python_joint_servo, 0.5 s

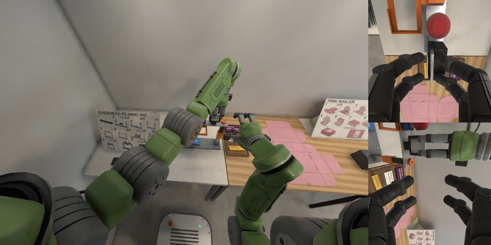R joints -1 -16 31 148 133 128 133, 457 -198 1250, 87 -1 -50, 50 2 87, 45, tips 18 -31 147, 18 31 147, -18 31 147, -18 -30 147. L joints -32 65 16 24 130 135 -19, 609 -140 1145, -1 0 -100, 100 -2 -1, 16, tips 18 16 146, 18 -16 146, -18 -17 147, -18 17 146. Torso joints 825. Base. Camera 109 3 1666, 63 4 -77, 7 -100 0
right.servo_j([-0.014, -0.281, 0.540, 2.578, 2.320, 2.242, 2.320])
right.gripper.move(0.045)
right.move_thumb(0.018, -0.031, 0.147)
right.move_index(0.018, 0.031, 0.147)
right.move_middle(-0.018, 0.031, 0.147)
right.move_ring(-0.018, -0.030, 0.147)
left.servo_j([-0.566, 1.134, 0.284, 0.427, 2.271, 2.350, -0.330])
left.gripper.move(0.016)
left.move_thumb(0.018, 0.016, 0.146)
left.move_index(0.018, -0.016, 0.146)
left.move_middle(-0.018, -0.017, 0.147)
left.move_ring(-0.018, 0.017, 0.146)
torso.move(0.825)
base.move(0.000, 0.000, 0.000)

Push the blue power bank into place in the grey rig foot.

right.servo_j([-0.021, -0.283, 0.543, 2.579, 2.312, 2.243, 2.320])
right.gripper.move(0.046)
right.move_thumb(0.019, -0.030, 0.147)
left.servo_j([-0.501, 0.950, 0.656, 0.339, 2.118, 2.553, -0.641])
left.gripper.move(0.107)
left.move_thumb(0.018, 0.071, 0.147)
left.move_index(0.018, -0.071, 0.148)
left.move_middle(-0.018, -0.071, 0.147)
left.move_ring(-0.018, 0.072, 0.148)
